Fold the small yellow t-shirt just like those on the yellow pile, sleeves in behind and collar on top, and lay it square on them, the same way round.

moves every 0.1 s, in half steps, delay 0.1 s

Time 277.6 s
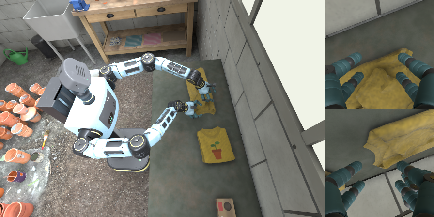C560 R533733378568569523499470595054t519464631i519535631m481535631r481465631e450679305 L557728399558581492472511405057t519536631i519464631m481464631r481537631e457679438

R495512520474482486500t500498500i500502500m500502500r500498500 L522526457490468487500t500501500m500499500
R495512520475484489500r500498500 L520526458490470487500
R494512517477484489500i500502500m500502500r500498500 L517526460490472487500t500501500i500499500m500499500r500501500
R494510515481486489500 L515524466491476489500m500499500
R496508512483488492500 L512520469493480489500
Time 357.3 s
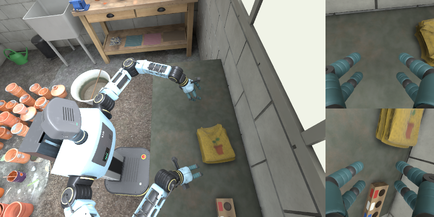C560 R514712277556580521575440528050t519467631i519533631m481533631r481467631e434668207 L530708393557582494488500401059t519537631i519462631m481463631r481537631e429675428

done
